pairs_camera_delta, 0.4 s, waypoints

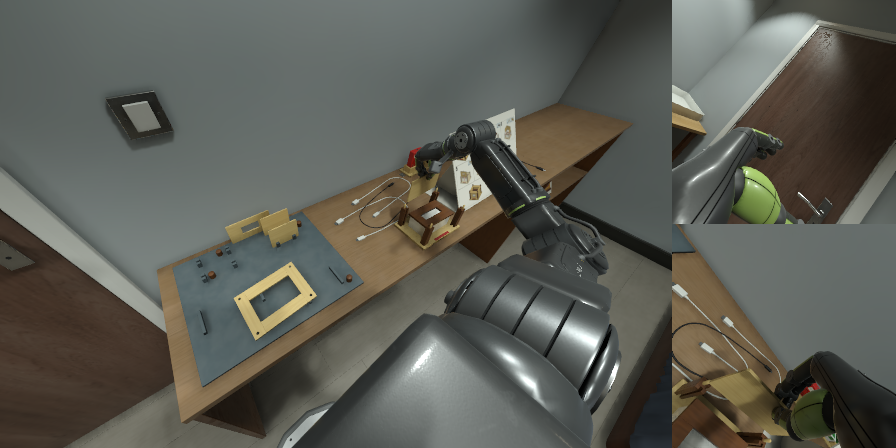R 287 -155 760, 24 49 84, -60 -60 53, 0, tips 15 39 124, 24 53 125, 6 53 125, -10 43 56, -22 42 51. L -486 301 46, -24 -69 68, 92 7 39, 96, tips 15 12 123, 21 -106 124, 4 -106 125, -13 -107 122, -28 -104 102. Base. Head -40 45. Camera 632, 0 -70 -71

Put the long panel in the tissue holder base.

R: position x=+11 y=+4 z=+11 rotation rx=+0.5 ry=+2.6 rz=+2.1 thumb thumb_x=+1 thumb_y=+13 thumb_z=-5 index index_x=-2 index_y=-7 index_z=-3 middle middle_x=-1 middle_y=-6 middle_z=-4 ring ring_x=+0 ring_y=+0 ring_z=+0 little little_x=+0 little_y=+0 little_z=+0 | L: position x=+0 y=+0 z=+0 rotation rx=+0.0 ry=+0.1 rz=-0.1 | base forward=+0 left=+0 turn_left=+0.0 | head pan=+0.1 tilt=+0.0
